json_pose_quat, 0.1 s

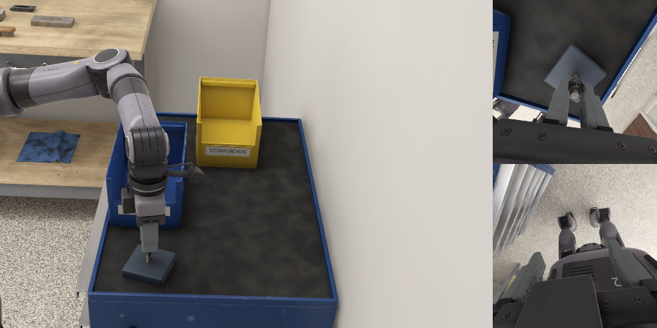R 274 50 245, 0 0 -100, 0 -100 0, 94. L 530 305 72, 1 -1 -100, 84 -55 1, 20. Camera 1236 -267 858, -54 63 -55, 73 68 7
{"right": {"position": [0.274, 0.050, 0.245], "rotation": [0.000, -1.000, 0.000, 0.000], "gripper": 0.094}, "left": {"position": [0.530, 0.305, 0.072], "rotation": [0.004, 0.880, 0.475, 0.001], "gripper": 0.020}}

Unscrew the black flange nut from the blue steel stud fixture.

{"right": {"position": [0.275, 0.050, 0.245]}, "left": {"position": [0.531, 0.304, 0.069], "rotation": [0.006, 0.730, 0.683, -0.001], "gripper": 0.000}}
